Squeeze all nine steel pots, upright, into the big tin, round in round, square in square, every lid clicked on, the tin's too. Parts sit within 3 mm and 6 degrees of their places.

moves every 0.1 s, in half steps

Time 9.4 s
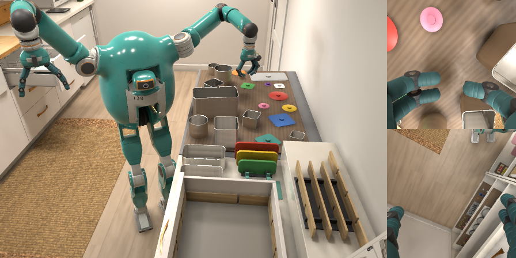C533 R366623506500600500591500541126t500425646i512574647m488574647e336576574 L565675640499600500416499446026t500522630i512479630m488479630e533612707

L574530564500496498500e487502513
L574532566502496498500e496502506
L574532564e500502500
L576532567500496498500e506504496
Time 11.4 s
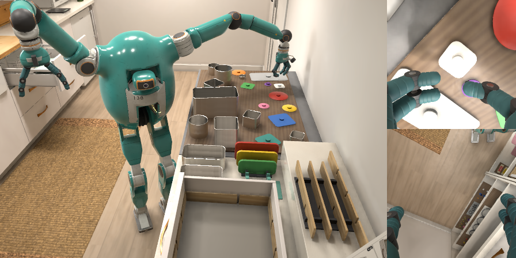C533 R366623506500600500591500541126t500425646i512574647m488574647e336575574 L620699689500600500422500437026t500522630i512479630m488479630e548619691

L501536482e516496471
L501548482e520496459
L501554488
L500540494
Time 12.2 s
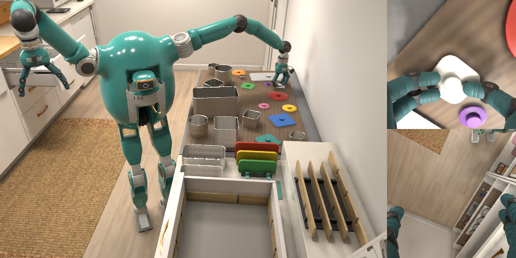C533 R366623506500600500591500541126t500425646i512574647m488574647e336576574 L620713685500600500422500437026t500522629i512479630m488479630e554620679

hold
hold
L502498498i500500501
L504492496t500496501i500504501m500504501
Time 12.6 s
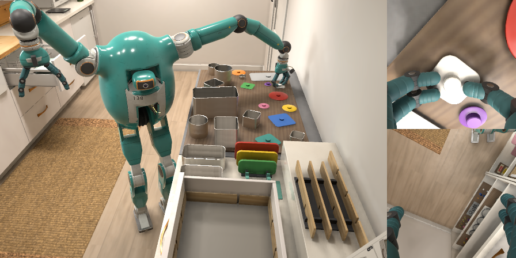C533 R366623506500600500591500541126t500425646i512574647m488574647e336576574 L620713685500600500422500438026t500522629i512479630m488479630e554620679

L502492496t500495500i500505500
Li500505500m500505500
Lt500496500i500505500m500505500
Li500505500m500505500
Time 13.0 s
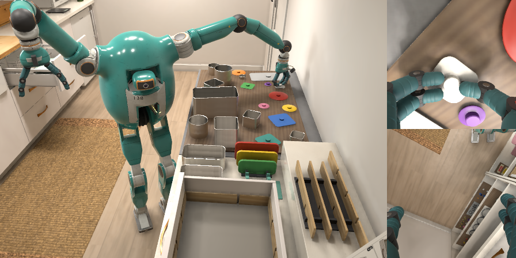C533 R366623506500600500591500541126t500425646i512574647m488574647e336576574 L620712684500600500422500438017t500517630i512484631m488484631e554620680

Lt500497500i500505500m500505500
Lt500502500i500505500m500505500
Lt500499499i500502499m500502499
L500502500t500495496i500504497m500504497
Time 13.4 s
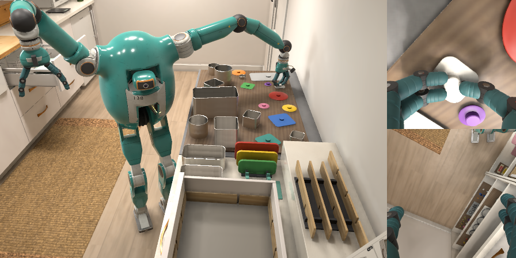C533 R366623506500600500591500541126t500425646i512574647m488574647e336576574 L620712685500600500422500438013t500518630i512487631m488487631e554620680

Lt500490495i500505496m500506496
Lt500490495i500506496m500507496
Lt500489495i500508496m500508496
hold
Lm500509495
hold
L500498498
L500484494
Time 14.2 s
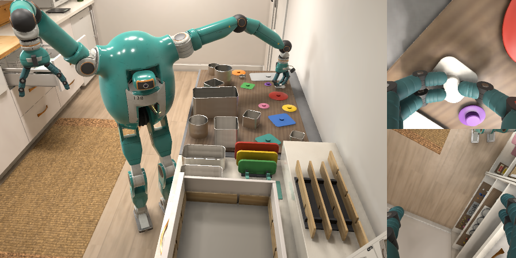C533 R366623506500600500591500541126t500425646i512574647m488574647e336576574 L620712684500600500422500438013t500516630i512487631m488486631e554620680

L501468488
L500460472500504500500
L499464454500508500500e491486512
L498472428500512500500
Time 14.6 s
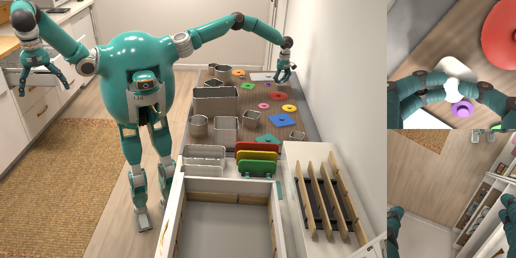C533 R366623506500600500591500541126t500425646i512574647m488574647e336576574 L620704678500600500420500440013t500516630i512487631m488486631e551617685

L497480408500514500500
L500482396498516500500
L498482398500516500500
L498484398500516500500
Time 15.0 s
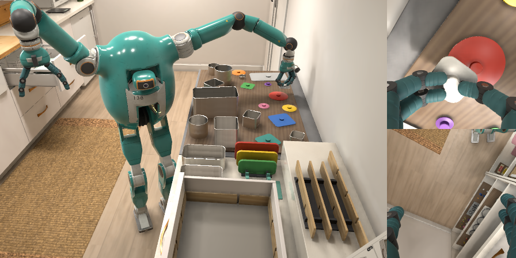C533 R366623506500600500591500541126t500425646i512574647m488574647e336575574 L620700657500600500414500449013t500516630i512487631m488486631e553617681

L498484398500516502500
L498484398500514502500
L500484400498514500500
L498484400498516500500
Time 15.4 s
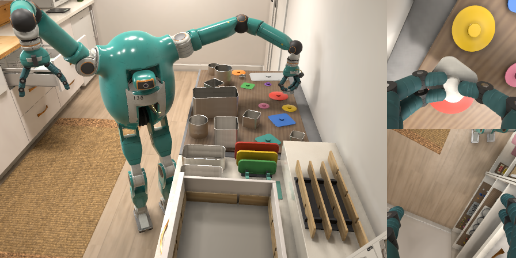C533 R366623506500600500591500541126t500425646i512574647m488574647e336575574 L619696635500600500408500460013t500516630i512487631m488486631e557618670

L498482398500516500500
L498484400500516500500
L497486408500514500500
L498488424500512498500
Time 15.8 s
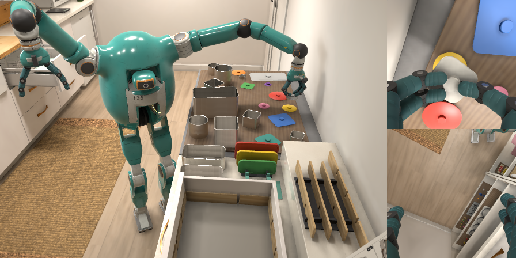C533 R366623506500600500591500541126t500425646i512574647m488574647e336575574 L618693613499600500404499471013t500516630i512487631m488486631e559620656

L499490446500508498500
L500494472500504500500
hold
hold
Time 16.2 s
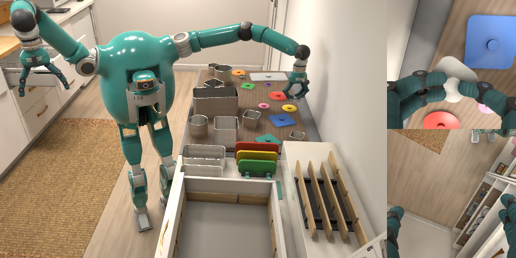C533 R366623506500600500591500541126t500425646i512574647m488574647e336575574 L618691606500600500403500475013t500516630i512487631m488486631e560621650

hold
hold
B501500499
B509496491
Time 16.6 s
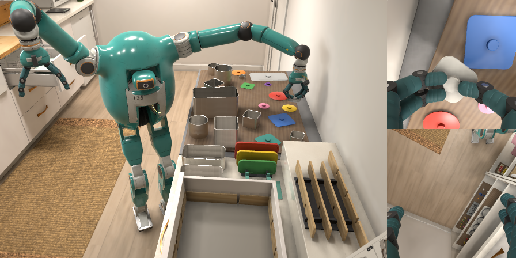C533 R365623506500600499591500541126t500425646i512574647m488574647e336575574 L618691605500600500403500475013t500516630i512487631m488486631e560621650

B522490478
B535483464
L499502486 B542479457
B542479457
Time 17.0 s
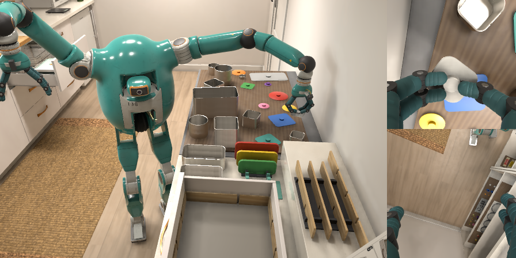C533 R348624493500600500596500529126t500425646i512574647m488574647e327576566 L611692559500600500401500488013t500516630i512487631m488486631e559621612

B535483465
B521490478
hold
hold
